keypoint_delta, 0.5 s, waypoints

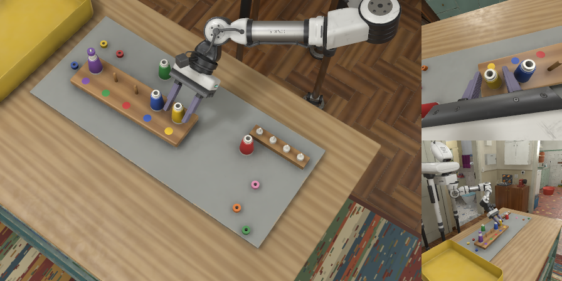R -66 1246 698, -45 63 -63, -81 -1 58, 46. Camera 1319, 1 90 45, 100 -1 0

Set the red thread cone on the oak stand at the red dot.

R520462517
